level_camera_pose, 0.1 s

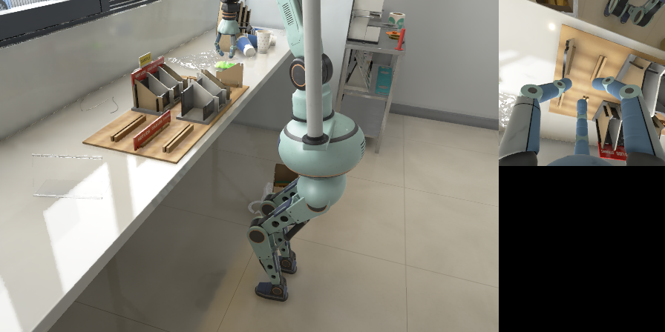R -69 518 1828, 0 100 0, -51 0 -86, 37, tips 0 -26 147, 23 13 147, -22 13 146. Base. Camera 1544, 3 52 86, 100 -5 0
R483629707500600500449500414037t500500500i500500500m500500500 B500500500

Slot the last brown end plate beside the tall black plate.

R485633716500600501467501406037t500500499i499499500m501500499
